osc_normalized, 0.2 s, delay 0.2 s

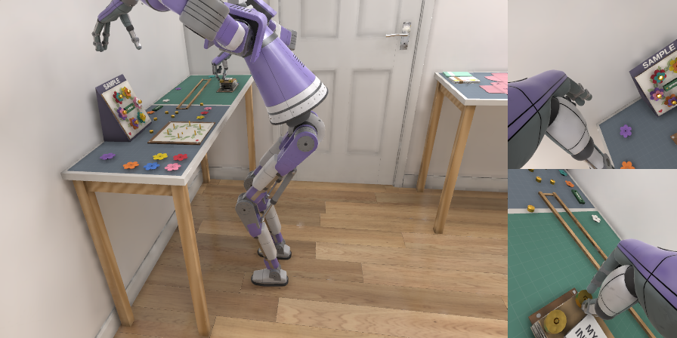R 321 -488 875, 0 -1 -100, 87 49 -1, 3, tips 13 34 125, 16 60 126, 7 43 74, -10 40 66. L 398 326 1180, 0 0 -100, -100 0 0, 96, tips 15 12 123, 21 -106 124, 4 -106 125, -13 -107 122. Base. Camera -210 1368 1346, 17 -86 -48, -98 -17 -5

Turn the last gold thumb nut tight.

[0.004, -0.001, -0.003, -0.009, -0.005, -0.606, 0.92, 0.000, 0.000, 0.000, 0.000, 0.000, 0.000, 0.000, 0.000, 0.000, 0.000, 0.000, 0.000, 0.000, 0.000, 0.000, 0.000, 0.000, 0.000, -1.00, 0.000, 0.000, 0.000, 0.000, 0.000, 0.000, 0.000, 0.000, 0.000, 0.000, 0.000, 0.000, 0.000, 0.000, 0.000]
